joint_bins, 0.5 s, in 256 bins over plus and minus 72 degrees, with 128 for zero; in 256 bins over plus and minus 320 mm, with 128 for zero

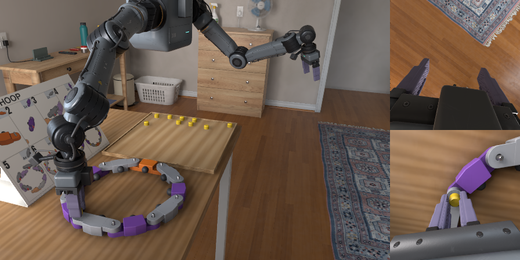R joints 72 75 -126 26 -55 43 31, 228 -851 50, 0 0 -100, -44 90 0, 21. L joints 39 17 -15 83 17 -108 21, 639 354 184, 21 28 -94, 57 -81 -11, 94. Torso joints 424. Base. Camera 762 -1337 561, -37 84 -40, 91 41 2

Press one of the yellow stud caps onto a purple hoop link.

123 127 130 128 133 129 132 0 128 128 128 128 128 128 128 255 128 128 128 128
